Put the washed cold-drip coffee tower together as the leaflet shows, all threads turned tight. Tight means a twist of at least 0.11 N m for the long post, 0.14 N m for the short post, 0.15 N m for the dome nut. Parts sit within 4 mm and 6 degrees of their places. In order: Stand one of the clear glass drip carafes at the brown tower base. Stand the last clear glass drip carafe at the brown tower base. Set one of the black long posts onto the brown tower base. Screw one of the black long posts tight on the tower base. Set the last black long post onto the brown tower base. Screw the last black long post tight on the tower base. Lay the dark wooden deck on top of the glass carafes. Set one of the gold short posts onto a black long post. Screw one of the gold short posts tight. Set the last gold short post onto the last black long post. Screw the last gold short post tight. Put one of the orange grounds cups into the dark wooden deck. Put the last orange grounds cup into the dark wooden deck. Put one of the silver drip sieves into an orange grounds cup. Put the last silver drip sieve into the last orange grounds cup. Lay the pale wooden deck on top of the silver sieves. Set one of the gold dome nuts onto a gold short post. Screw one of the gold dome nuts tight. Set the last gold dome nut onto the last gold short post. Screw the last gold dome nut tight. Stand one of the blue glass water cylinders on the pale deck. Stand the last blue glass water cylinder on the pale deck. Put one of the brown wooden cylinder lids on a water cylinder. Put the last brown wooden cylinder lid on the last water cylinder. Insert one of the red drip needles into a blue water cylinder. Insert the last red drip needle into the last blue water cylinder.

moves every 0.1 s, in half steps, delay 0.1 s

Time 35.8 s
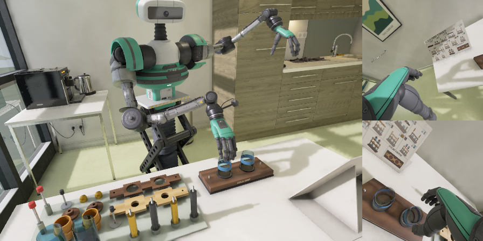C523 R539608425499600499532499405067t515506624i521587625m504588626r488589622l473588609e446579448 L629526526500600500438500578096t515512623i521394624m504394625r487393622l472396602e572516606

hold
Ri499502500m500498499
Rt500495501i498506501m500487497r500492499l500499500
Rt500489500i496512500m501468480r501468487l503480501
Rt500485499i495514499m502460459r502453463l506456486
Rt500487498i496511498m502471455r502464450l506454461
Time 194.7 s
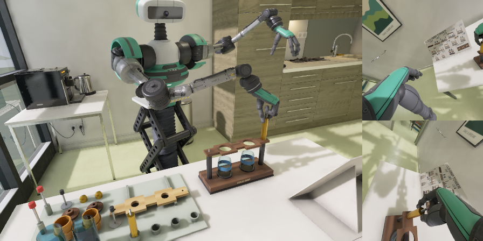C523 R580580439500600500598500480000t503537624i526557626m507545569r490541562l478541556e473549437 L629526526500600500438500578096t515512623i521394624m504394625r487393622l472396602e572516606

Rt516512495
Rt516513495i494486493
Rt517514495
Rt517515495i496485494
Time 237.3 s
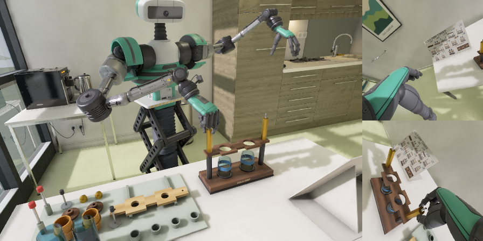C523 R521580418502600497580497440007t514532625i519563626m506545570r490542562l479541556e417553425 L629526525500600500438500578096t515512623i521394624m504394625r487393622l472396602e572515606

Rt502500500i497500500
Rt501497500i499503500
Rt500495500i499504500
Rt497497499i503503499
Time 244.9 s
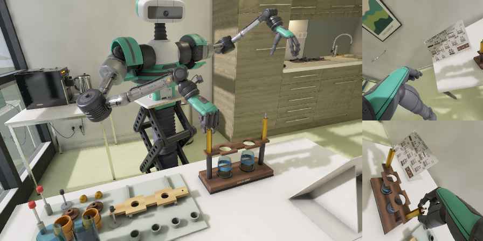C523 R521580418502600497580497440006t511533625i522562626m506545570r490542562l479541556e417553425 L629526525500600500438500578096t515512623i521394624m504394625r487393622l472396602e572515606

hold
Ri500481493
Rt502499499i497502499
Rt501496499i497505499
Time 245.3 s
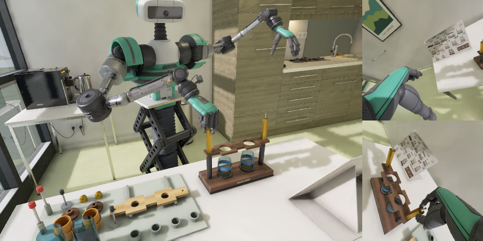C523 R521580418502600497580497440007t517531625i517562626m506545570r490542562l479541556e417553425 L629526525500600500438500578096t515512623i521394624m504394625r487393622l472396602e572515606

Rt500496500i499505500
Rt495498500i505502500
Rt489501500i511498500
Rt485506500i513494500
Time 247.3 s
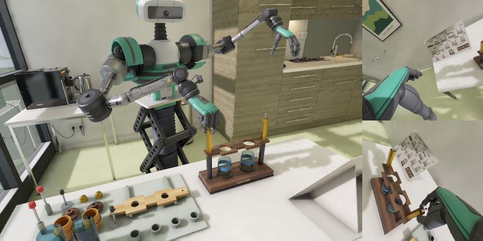C523 R521580419502600497580497441009t514531625i516564626m506545570r490542562l479541556e417553425 L629526526500600500438500578096t515512623i521394624m504394625r487393622l472396602e572515606

Rt499497499i502503499
Rt492500500i509500500
Rt486504500i513496500
Rt486507500i513493500
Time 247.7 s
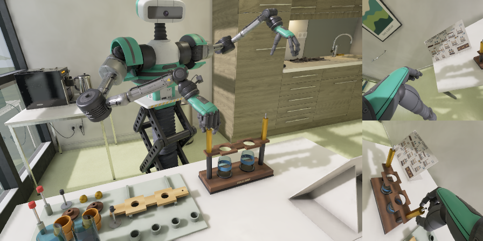C523 R521580418502600497580497440013t512528625i521567626m506545570r490542562l479541556e417553425 L629526526500600500438500578096t515512623i521394624m504394625r487393622l472396602e572515606

Rt493508499i506492499
Rt504512499i498489498
Rt512516497i492484495
Rt513516497i492483494
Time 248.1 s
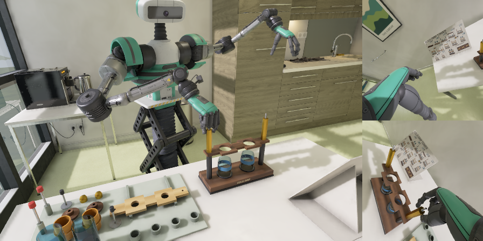C523 R521580419502600497580497440000t504537624i529558625m506545570r490542562l479541556e417553425 L629526526500600500438500578096t515512623i521394624m504394625r487393622l472396602e572515606

Rt514510498i493487495
Rt514511498
Rt515512496i493486494
hold
Rt516514494i494485493
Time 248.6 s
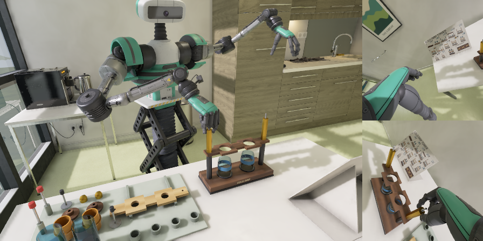C523 R521580419502600497580497440000t504537624i526559626m506545570r490542562l479541556e417553425 L629526526500600500438500578096t515512623i521394624m504394625r487393622l472396602e572515606

Rt516515494i494485493
Rt516516494
Rt516517494i496483493
hold
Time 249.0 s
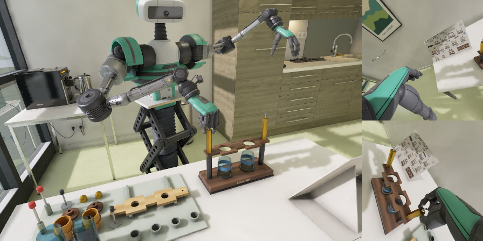C523 R521580419502600497581497441004t505534623i521561626m506545570r490542562l479541556e417553425 L629526526500600500438500578096t515512623i521394624m504394625r487393622l472396602e572515606

Rt512511497i498489496
Rt509500500i499499499
Rt507493500i499506500
hold
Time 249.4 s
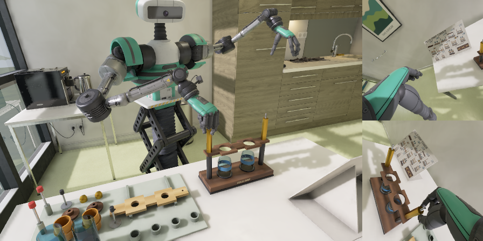C523 R520580418502600497580497440005t511533624i515562625m506545570r490542562l479541556e417553425 L629526525500600500438500578096t515512623i521394624m504394625r487393622l472396602e572515606

Rt503496500i500504500
Ri501502500
Rt499500500
Rt500501500i499500500
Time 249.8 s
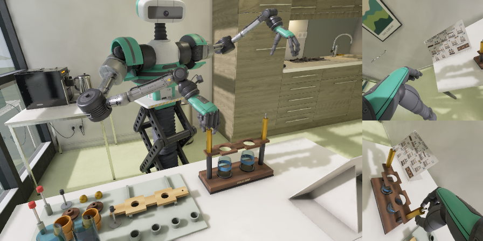C523 R521580419502600497580497440014t517527624i515567625m507545570r490542562l479541556e417553425 L629526526500600500438500578096t515512623i521394624m504394625r487393622l472396602e572515606

Rt499500500i499499500m500499503r500500502l500500501
Rm500499504l500500502
Rt499499501m500499504r500500502
R500500500502496501500t499498501i500501500r500500502l500500502
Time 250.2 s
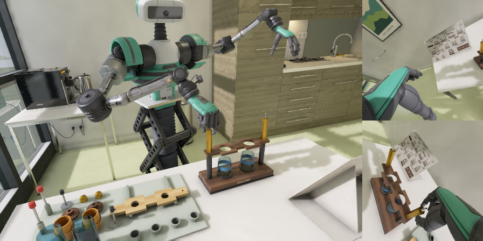C523 R521580419502600497580497440013t516527624i515567625m507544572r490542563l478540557e417553425 L629526526500600500438500578096t515512623i521394624m504394625r487393622l472396602e572515606

R500500500502490501500i500501500
R501498498502488501500r500499501l500499501
R503498499504488502500
Rr500499501
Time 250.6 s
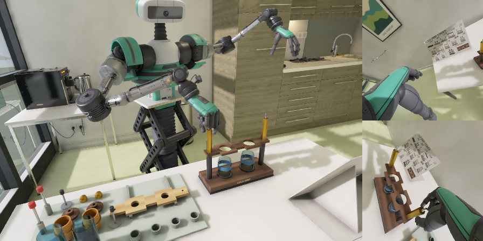C523 R521580418501600498584498445015t515526625i515568625m507544574r490542565l478540558e417553425 L629526526500600500438500578096t515512623i521394624m504394625r487393622l472396602e572515606

R502498501500496500500r500499501l501500501
Rl501500501
hold
hold
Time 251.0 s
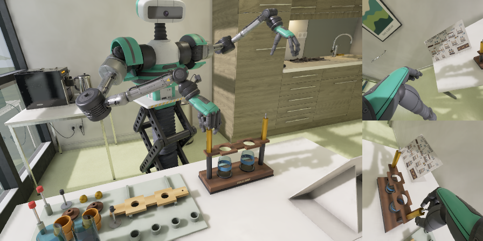C523 R521580419501600499586499448016t515525625i515568625m507544574r490540566l479539559e417552425 L629526526500600500438500578096t515512623i521394624m504394625r487393622l472396602e572515606

R500500500500502500500t500507500i500495500
R500500500500504500500
Ri500495500
R500500500500504500500t500501499i501495500
R500500500t501510497i501493498
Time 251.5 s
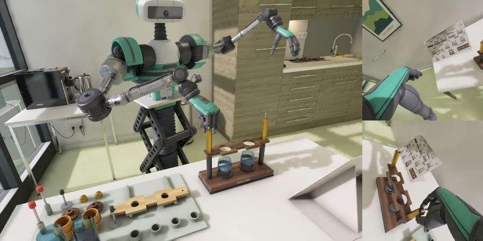C523 R521580419501600499585499447009t515530625i515564626m507544574r490540566l479539560e417553425 L629526526500600500438500578096t515512623i521394624m504394625r487393622l472396602e572515606

R500500500500504500500t503527490i504477491m500500498r500500498l500500498
R500500500500510500500t505541480i507464480m500500497r500500497
R500498500500514500500t506545476i508460476m500500497l501500497
R500498500500514500500t507544476m500500497r500500497
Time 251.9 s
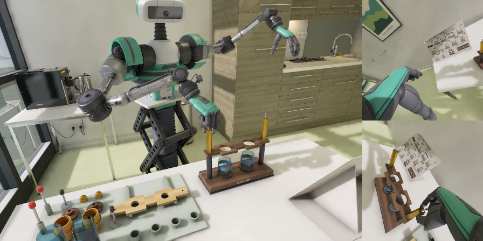C523 R521580419501600500582499443006t514532624i516562625m507544573r490540564l479539558e418553425 L629526526500600500438500578096t515512623i521394624m504394625r487393622l472396602e572515606

R500498500500514500500m500500497r500500497l501501498
R500498500500516500500i508460476m500500497l500500498
R500498500499518502500t509543476m500500497r500500497l500500498
R501498498499516502500
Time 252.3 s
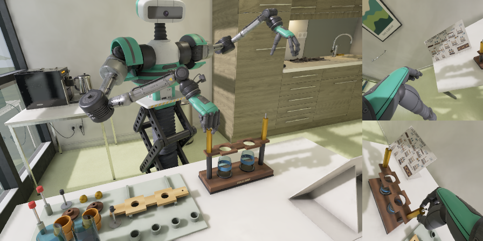C523 R521580419501600500575499434005t512533624i516562625m507544569r490540561l479540555e420554425 L629526526500600500438500578096t515512623i521394624m504394625r487393622l472396602e572515606

R501498498500516500500t511543476m500500497r500501497l500501498
R500498500500516500500
R498498499500516500500i508461477m500500497r500501498l500501498
R499498497500516500500e512498497
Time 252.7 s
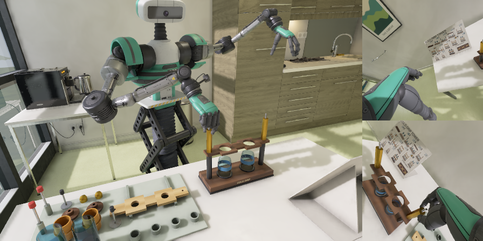C523 R521580419500600500567499425005t511533624i516562625m507544565r490541558l479541553e422555426 L629526526500600500438500578096t515512623i521394624m504394625r487393622l472396602e572515606

R498498499500516500500t513543476m500501498r500501498l500501498
R499498497499512502500
R499498497499508502500
R498498499500508500500t515543476r499502499
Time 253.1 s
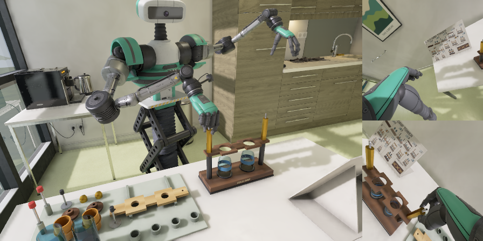C523 R521580419500600500559499419006t510533624i516561625m507545563r490542556l478542551e425556425 L629526526500600500438500578096t515512623i521394624m504394625r487393622l472396602e572516606

R498498499500506500500
R498498499500506500500
R498498499500508500500
R498498499500510500500t517544475
